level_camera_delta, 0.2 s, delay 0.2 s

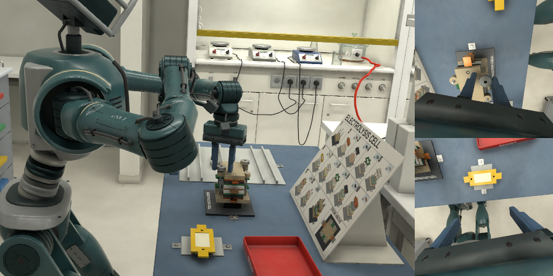R -61 403 1147, -1 100 0, 16 0 -99, 110. L 69 493 1376, 0 100 0, -96 0 29, 33. Base. Camera 619, 2 29 96, 100 -5 0

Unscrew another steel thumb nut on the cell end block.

R500500500 L500500500499606501500 B500500500
